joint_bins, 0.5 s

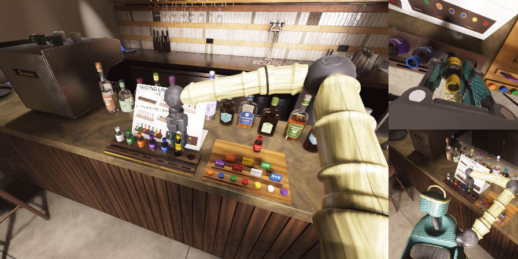R joints 114 37 63 105 106 75 -84, 727 -116 105, -1 -1 -100, -57 -82 1, 35. Torso joints 671. Base. Head -16 36. Camera 135 -24 615, 78 -22 -59, -27 -96 0

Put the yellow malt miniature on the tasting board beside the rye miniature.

125 125 127 127 126 125 130 55 128 128 128 128 128 128
